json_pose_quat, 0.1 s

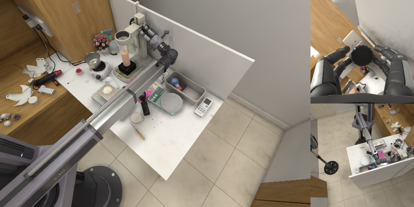R 555 856 281, -55 81 19, 51 51 -69, 58, tips 19 -37 147, 18 37 146, -18 37 147, -18 -37 147. Camera 541 -26 886, 4 50 -87, 100 -8 0
{"arm": {"position": [0.555, 0.856, 0.281], "rotation": [0.768, -0.488, -0.408, -0.075], "gripper": 0.058, "thumb": [0.019, -0.037, 0.147], "index": [0.018, 0.037, 0.146], "middle": [-0.018, 0.037, 0.147], "ring": [-0.018, -0.037, 0.147]}}

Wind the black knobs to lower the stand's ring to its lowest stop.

{"arm": {"rotation": [0.767, -0.489, -0.408, -0.075], "gripper": 0.048, "thumb": [0.019, -0.032, 0.147], "index": [0.018, 0.032, 0.146], "middle": [-0.018, 0.032, 0.147], "ring": [-0.018, -0.032, 0.147]}}
